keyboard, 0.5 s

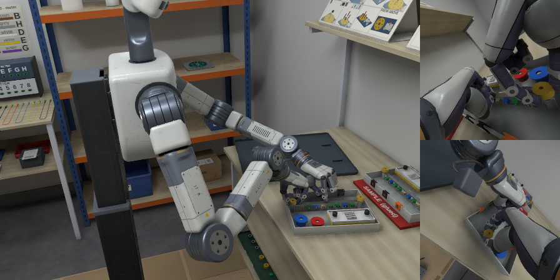R 229 765 1074, 0 100 0, 92 0 40, 16, tips 13 31 123, 24 62 125, 7 63 125, -10 40 60, -21 40 55. L 345 769 1077, 29 86 -43, -49 51 71, 0, tips 21 -43 81, 18 -43 123, 6 -43 75, -10 -40 66, -22 -38 60. Base. Camera 814, -3 44 90, 100 6 0

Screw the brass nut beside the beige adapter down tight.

R> e19 x16 thumb 1 0 0 ring 0 1 -2 little 0 1 -2 L> index -2 -3 1
